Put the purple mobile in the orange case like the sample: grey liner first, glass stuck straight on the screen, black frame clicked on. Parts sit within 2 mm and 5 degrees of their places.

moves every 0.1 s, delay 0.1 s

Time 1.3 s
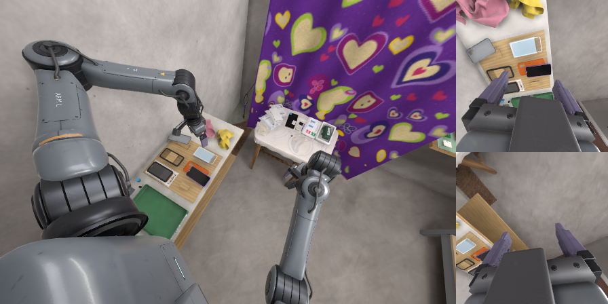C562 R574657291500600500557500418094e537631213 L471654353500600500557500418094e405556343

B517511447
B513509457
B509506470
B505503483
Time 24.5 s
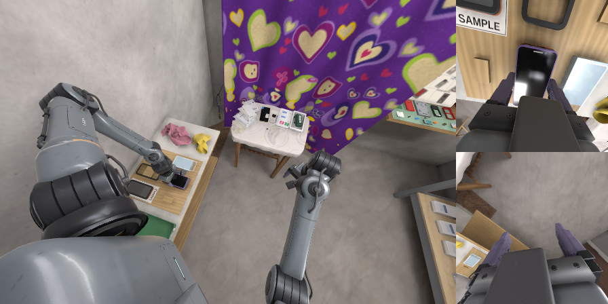C561 R572657296500600500561500421094e539631216 L420716321495600501530500595070e388579331

L500503500
hold
hold
hold
L500502500
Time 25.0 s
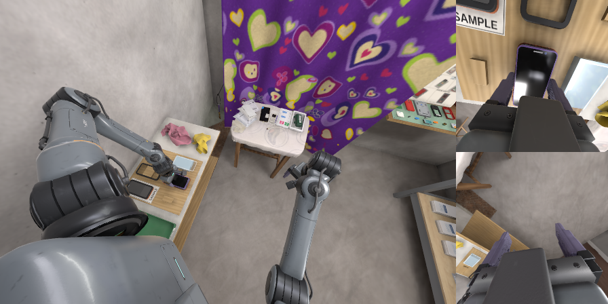C561 R572657296500600500561500421094e539631216 L420718321495600501530500595070e388581330

L500505500500501500500
L500505500
L500503500
L502502500
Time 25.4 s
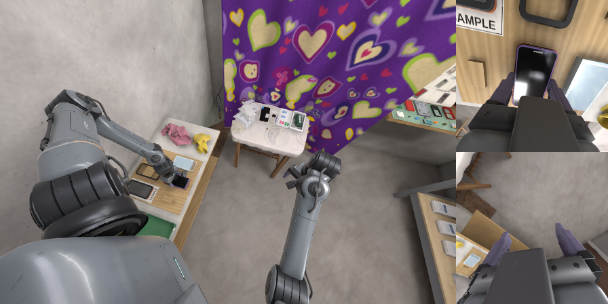C561 R572657296500600500561500421094e539631216 L420720321495600501531500595070e388583330

L504501499
L504501499500500498500
L502501500500500497500
L499501500499500497500
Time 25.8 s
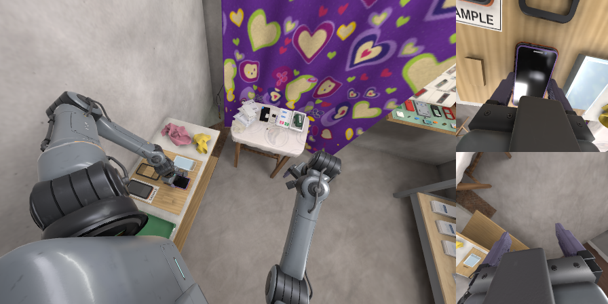C561 R572657296500600500561500421094e539631216 L422721321498600501531500595070e387584330

L500501500
L500501500
L501500500500500499500
L500500500
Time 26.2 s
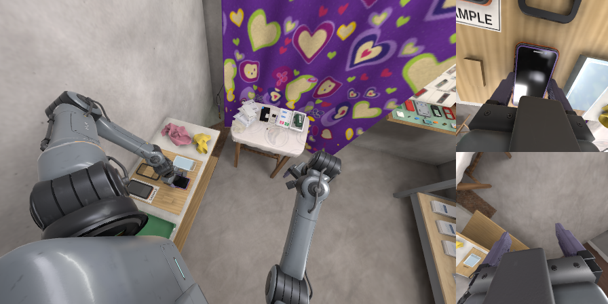C561 R572657296500600500561500421094e539631216 L422721321500600500531500595070e387584329

hold
L500500500500500500509
hold
L500500500
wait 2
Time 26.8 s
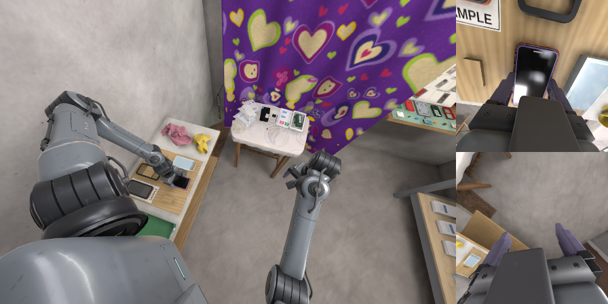C561 R572657296500600500561500421094e539631216 L422721321500600500531500595074e387584329

hold
L500499500
L500491500
L501482501500500500503
L508476510
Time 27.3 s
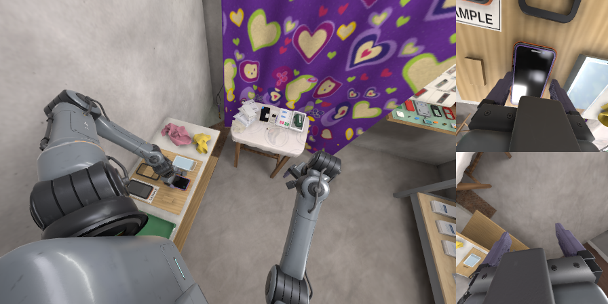C561 R572657296500600500561500421094e539631216 L422719321500600500531500595082e388580331

L518476520
L525481528
L529487531
L530489533
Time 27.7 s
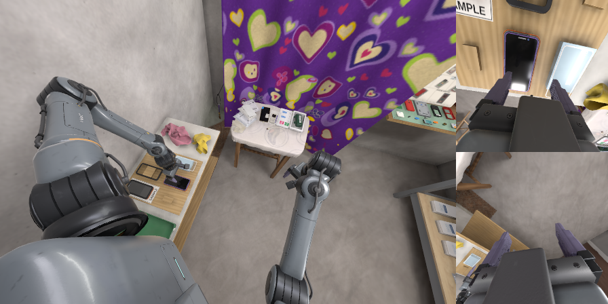C561 R572657296500600500561500421094e539631216 L429710329500600501531499595082e389575333

L529490532
L523492526500501500500
L516495517
L508497509
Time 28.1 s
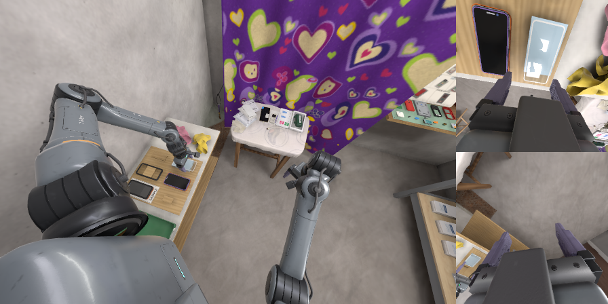C561 R572657296500600500561500421094e539631216 L441706342500600500531500595082e391580333

hold
hold
hold
hold
hold
